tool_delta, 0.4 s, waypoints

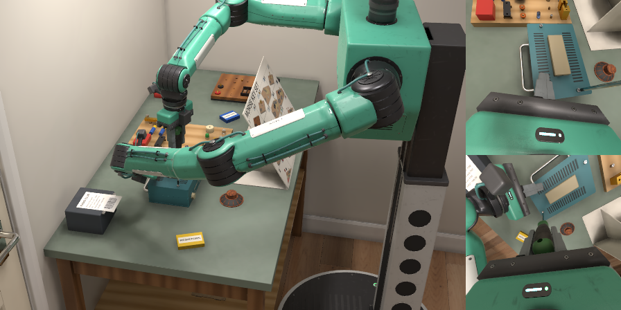R -164 1017 1601, 0 100 1, 54 0 84, 33. L -235 1164 1647, 33 70 63, 89 0 -46, 0. Base. Camera 1245, 0 55 83, 100 0 0

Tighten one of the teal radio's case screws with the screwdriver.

R502502503500500405490 L493501507500499500501 B500500500
